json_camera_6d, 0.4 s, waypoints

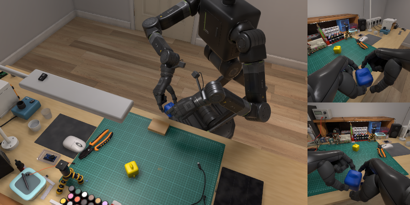R 70 17 1088, 35 88 31, -78 46 -43, 41, tips 15 8 125, 15 85 125, 6 44 74, -10 40 66, -21 39 60. L 86 34 1073, -37 22 90, 78 -46 43, 28, tips 15 -16 124, 15 -75 125, 6 -45 63, -10 -43 56, -22 -42 51. Camera 929, 2 -67 -74
{"right": {"position": [0.070, 0.017, 1.088], "rotation": [0.519, 0.091, -0.850, -0.780, 0.457, -0.427], "gripper": 0.041, "thumb": [0.015, 0.008, 0.125], "index": [0.015, 0.085, 0.125], "middle": [0.006, 0.044, 0.074], "ring": [-0.010, 0.040, 0.066], "little": [-0.021, 0.039, 0.060]}, "left": {"position": [0.086, 0.034, 1.073], "rotation": [-0.504, -0.864, -0.001, 0.779, -0.455, 0.431], "gripper": 0.028, "thumb": [0.015, -0.016, 0.124], "index": [0.015, -0.075, 0.125], "middle": [0.006, -0.045, 0.063], "ring": [-0.010, -0.043, 0.056], "little": [-0.022, -0.042, 0.051]}}

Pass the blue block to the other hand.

{"right": {"position": [0.070, 0.015, 1.087], "rotation": [0.519, 0.090, -0.850, -0.780, 0.457, -0.427], "gripper": 0.036, "thumb": [0.015, 0.012, 0.125], "index": [0.015, 0.080, 0.125], "middle": [0.006, 0.044, 0.074], "ring": [-0.010, 0.041, 0.066], "little": [-0.021, 0.039, 0.060]}, "left": {"position": [0.086, 0.034, 1.073], "rotation": [-0.504, -0.863, -0.001, 0.779, -0.456, 0.431], "gripper": 0.013, "thumb": [0.017, -0.034, 0.121], "index": [0.017, -0.057, 0.122], "middle": [0.006, -0.045, 0.063], "ring": [-0.010, -0.043, 0.056], "little": [-0.022, -0.042, 0.051]}}
